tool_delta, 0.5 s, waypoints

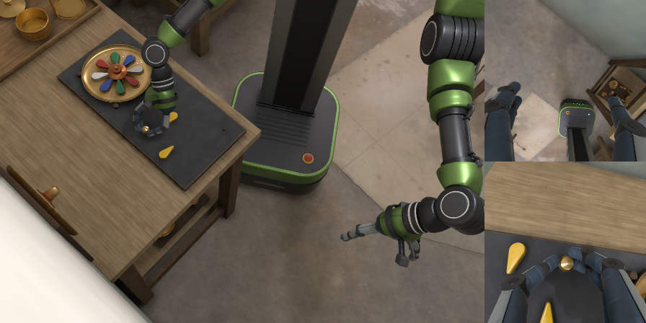R -199 1206 640, -43 79 -43, -85 -19 50, 16, tips 0 -17 145, 12 13 146, -12 18 147. L 367 973 252, -2 100 -8, -98 0 21, 126, tips 0 75 145, 12 -74 147, -12 -74 147. Base. Camera 1264, 6 91 41, 100 -7 0

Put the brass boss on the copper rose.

R439621455486495516484t500508498i500497499m500490497 L500500500 B500500500
